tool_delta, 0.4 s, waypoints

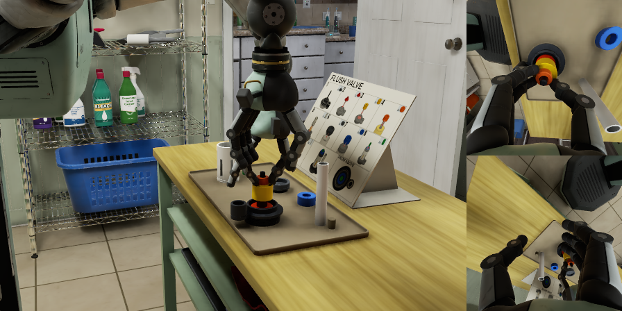R 58 260 843, 0 100 0, -90 0 44, 58, tips 0 -38 145, 23 37 147, 0 38 147, -23 37 147. L 64 361 1048, -6 100 -3, 97 7 23, 20, tips 0 18 146, 23 -17 148, 0 -19 148, -23 -77 146. Base. Camera 469, 0 29 96, 100 1 0

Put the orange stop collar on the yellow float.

R500500500500500500501t500500500i500500500r500500500 L500500503500500500605t500557500i500445499m500448499r500502501 B500500500
